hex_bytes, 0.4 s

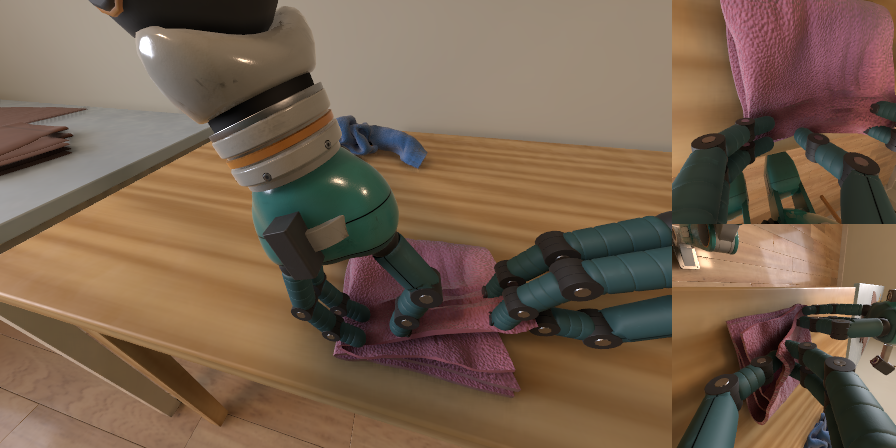R 134 161 99, -74 65 21, -63 -76 15, 0, tips 0 -9 146, 12 5 148, -12 6 147. L 34 190 104, 39 92 -11, 89 -40 -23, 20, tips 0 19 145, 12 -17 146, -12 -18 146. Base. Head 14 39. Camera 230, 0 63 78, 100 0 0

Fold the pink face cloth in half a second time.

800800800800800800FFF8008008008008008008008008007F77C3822800800800D708008008008007E9803800800800800800800800800
